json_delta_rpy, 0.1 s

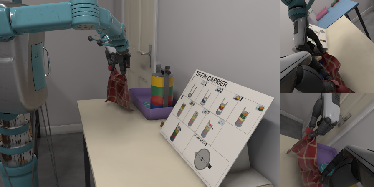R 508 58 988, 0 0 -100, 45 89 0, 0, tips 16 41 123, 16 54 125, 7 45 63. L 453 181 991, 0 1 -100, -49 87 0, 0, tips 16 -40 123, 18 -55 124, 7 -45 63. Base. Camera 436 -1185 1232, 12 96 -27, 99 -12 2

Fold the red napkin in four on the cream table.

{"right": {"position": {"x": 3.6, "y": -3.0, "z": 9.3}, "rotation": {"roll": 0.1, "pitch": -0.1, "yaw": 0.4}}, "left": {"position": {"x": 6.5, "y": 1.3, "z": 9.1}, "rotation": {"roll": -0.1, "pitch": -0.2, "yaw": -3.9}}}
